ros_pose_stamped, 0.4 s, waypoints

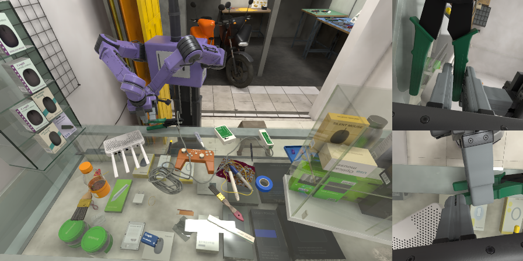R 516 -15 1083, -22 -9 -97, -42 91 1, 0. L 490 10 1063, 89 41 -21, 18 12 98, 18. Base. Camera 1100 384 1608, -72 -19 -67, -24 97 -1
right_pose: {position: {x: 0.5163, y: -0.0148, z: 1.0831}, orientation: {x: 0.212, y: -0.970, z: 0.020, w: 0.118}}
right_gripper: {position: 0.0004}
left_pose: {position: {x: 0.4905, y: 0.0104, z: 1.0625}, orientation: {x: 0.408, y: 0.663, z: 0.523, w: 0.347}}
left_gripper: {position: 0.0183}
base: {forward: 0.0000, left: 0.0000, turn_left: 0.000}

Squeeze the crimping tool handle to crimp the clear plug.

right_pose: {position: {x: 0.5103, y: -0.0160, z: 1.0727}, orientation: {x: 0.214, y: -0.969, z: -0.001, w: 0.125}}
right_gripper: {position: 0.0050}
left_pose: {position: {x: 0.4867, y: 0.0104, z: 1.0485}, orientation: {x: 0.430, y: 0.663, z: 0.521, w: 0.322}}
left_gripper: {position: 0.0003}
base: {forward: 0.0001, left: 0.0000, turn_left: 0.001}
